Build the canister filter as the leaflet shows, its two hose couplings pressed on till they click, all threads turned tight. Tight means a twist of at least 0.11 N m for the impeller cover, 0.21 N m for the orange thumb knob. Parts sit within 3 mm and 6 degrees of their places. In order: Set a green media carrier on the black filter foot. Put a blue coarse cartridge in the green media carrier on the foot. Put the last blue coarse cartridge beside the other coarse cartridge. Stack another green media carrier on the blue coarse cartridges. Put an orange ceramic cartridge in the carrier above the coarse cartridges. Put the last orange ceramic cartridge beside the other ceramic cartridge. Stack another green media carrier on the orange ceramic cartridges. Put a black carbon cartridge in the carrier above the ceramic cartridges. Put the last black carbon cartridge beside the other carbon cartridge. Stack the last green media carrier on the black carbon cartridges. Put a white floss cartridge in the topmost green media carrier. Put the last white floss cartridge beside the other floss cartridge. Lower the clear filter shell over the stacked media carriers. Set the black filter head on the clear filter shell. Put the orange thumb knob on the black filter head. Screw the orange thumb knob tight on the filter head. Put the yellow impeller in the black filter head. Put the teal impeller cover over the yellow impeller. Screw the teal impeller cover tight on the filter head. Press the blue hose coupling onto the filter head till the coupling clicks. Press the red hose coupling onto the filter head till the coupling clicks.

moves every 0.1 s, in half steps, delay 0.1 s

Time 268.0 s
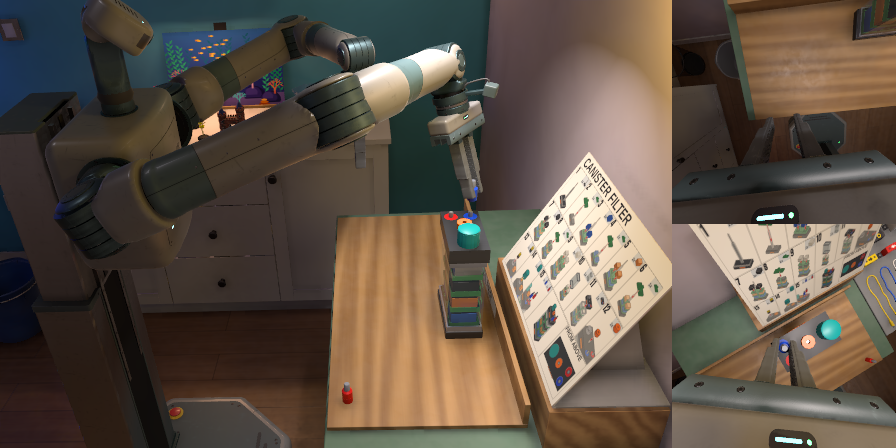C531 R562656531524595480435500424018e494586476 L507668600500600500500500400037e466608674

R496510498
R498522498
R498528498
R498526498
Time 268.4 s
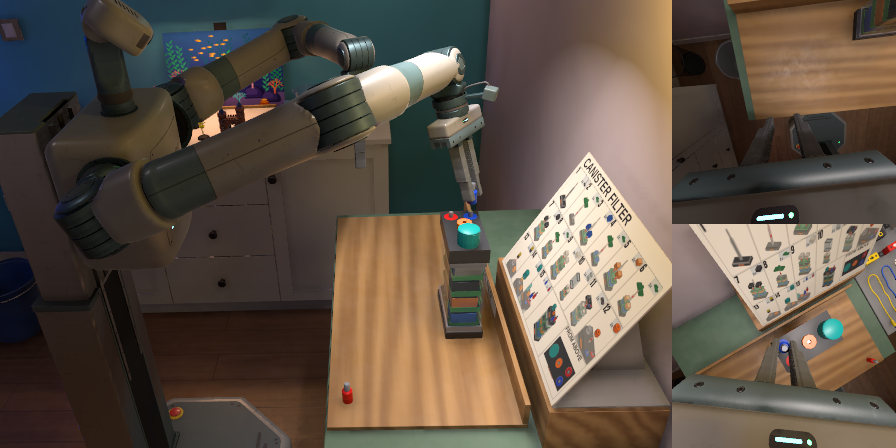C531 R562658531523595480435500424018e494587476 L507668600500600500500500400037e466608674

R498522498
R498520498
R498516498
R496514498
